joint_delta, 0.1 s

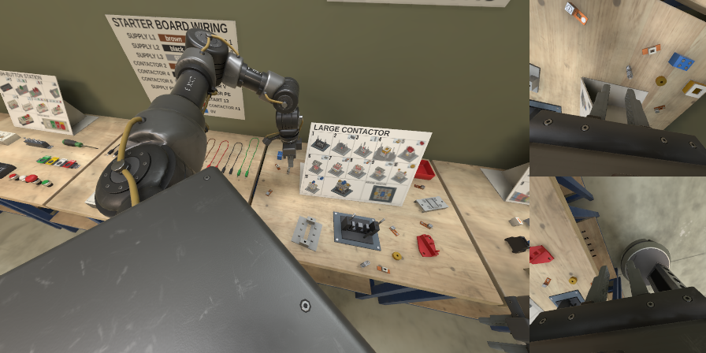R joints 106 38 -118 118 -68 3 -139, 459 -268 151, 0 0 -100, -81 -59 0, 30. L joints 103 55 -124 105 -57 0 93, 506 390 111, 12 -11 -99, 71 70 1, 27. Torso joints 823. Base. Head 51 51. Camera 97 61 653, 39 48 -78, 78 -63 0

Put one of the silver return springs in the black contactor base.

R500500500501500500501500 L474497495438519523434500 B500500500
